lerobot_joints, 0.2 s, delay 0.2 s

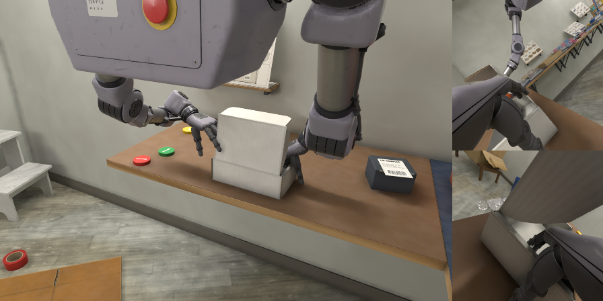R joints 29 -2 43 -146 81 70, 496 -51 838, 2 0 -100, -22 97 -1, 96, tips 15 -12 123, 26 106 124, 5 100 126, -11 40 66, -27 38 60. L joints 22 17 46 -108 106 59, 427 186 913, -13 -46 -88, 26 84 -48, 96, tips 15 12 123, 26 -106 124, 5 -110 124, -11 -40 66, -27 -37 60. Torso joints 587. Base. Camera -383 -290 1350, 81 42 -42, 46 -89 2
{"right_j1.pos": 29.0, "right_j2.pos": -2.2, "right_j3.pos": 42.5, "right_j4.pos": -145.6, "right_j5.pos": 80.9, "right_j6.pos": 69.5, "right_grip.pos": 100, "right_thumb_x.pos": 15.1, "right_thumb_y.pos": -12.0, "right_thumb_z.pos": 123.1, "right_index_x.pos": 25.9, "right_index_y.pos": 105.6, "right_index_z.pos": 124.4, "right_middle_x.pos": 5.0, "right_middle_y.pos": 100.0, "right_middle_z.pos": 125.6, "right_ring_x.pos": -11.3, "right_ring_y.pos": 39.8, "right_ring_z.pos": 66.1, "right_little_x.pos": -27.1, "right_little_y.pos": 37.7, "right_little_z.pos": 59.6, "left_j1.pos": 22.3, "left_j2.pos": 16.6, "left_j3.pos": 46.4, "left_j4.pos": -107.6, "left_j5.pos": 105.8, "left_j6.pos": 58.6, "left_grip.pos": 100, "left_thumb_x.pos": 14.9, "left_thumb_y.pos": 12.1, "left_thumb_z.pos": 123.0, "left_index_x.pos": 26.0, "left_index_y.pos": -106.1, "left_index_z.pos": 123.8, "left_middle_x.pos": 5.0, "left_middle_y.pos": -110.2, "left_middle_z.pos": 124.2, "left_ring_x.pos": -11.3, "left_ring_y.pos": -39.8, "left_ring_z.pos": 65.9, "left_little_x.pos": -27.0, "left_little_y.pos": -37.5, "left_little_z.pos": 60.0, "t1.pos": 587.3, "forward.pos": 0.0, "left.pos": 0.0, "turn_left.pos": 0.0}

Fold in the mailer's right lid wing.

{"right_j1.pos": 27.9, "right_j2.pos": -3.5, "right_j3.pos": 42.9, "right_j4.pos": -150.1, "right_j5.pos": 79.3, "right_j6.pos": 71.5, "right_grip.pos": 100, "right_thumb_x.pos": 15.3, "right_thumb_y.pos": -9.5, "right_thumb_z.pos": 123.9, "right_index_x.pos": 26.2, "right_index_y.pos": 105.7, "right_index_z.pos": 124.4, "right_middle_x.pos": 5.0, "right_middle_y.pos": 124.0, "right_middle_z.pos": 121.6, "right_ring_x.pos": -11.2, "right_ring_y.pos": 39.9, "right_ring_z.pos": 66.1, "right_little_x.pos": -26.8, "right_little_y.pos": 37.8, "right_little_z.pos": 59.6, "left_j1.pos": 21.8, "left_j2.pos": 15.3, "left_j3.pos": 48.6, "left_j4.pos": -111.1, "left_j5.pos": 106.1, "left_j6.pos": 59.5, "left_grip.pos": 100, "left_thumb_x.pos": 14.8, "left_thumb_y.pos": 12.4, "left_thumb_z.pos": 122.6, "left_index_x.pos": 24.9, "left_index_y.pos": -94.2, "left_index_z.pos": 127.1, "left_middle_x.pos": 5.0, "left_middle_y.pos": -114.5, "left_middle_z.pos": 123.6, "left_ring_x.pos": -11.1, "left_ring_y.pos": -39.8, "left_ring_z.pos": 66.6, "left_little_x.pos": -26.7, "left_little_y.pos": -37.5, "left_little_z.pos": 59.9, "t1.pos": 585.8, "forward.pos": 0.0, "left.pos": 0.0, "turn_left.pos": 0.0}
